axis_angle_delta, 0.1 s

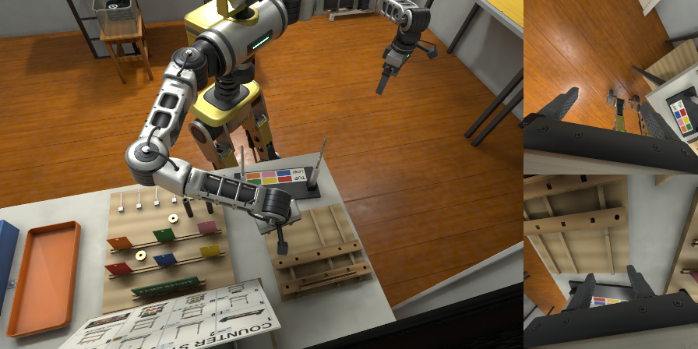R 442 -322 117, -4 24 -97, -53 -83 -18, 56. L 444 278 253, 0 0 -100, 0 -100 0, 110. Base. Camera 608 -648 898, -33 46 -83, 79 62 3

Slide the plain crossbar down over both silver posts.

right position: 3.6 1.2 -1.3; rotation: -0.18 0.00 0.98 18.9
left position: 0.0 0.0 0.0; rotation: -0.69 0.72 0.03 0.1
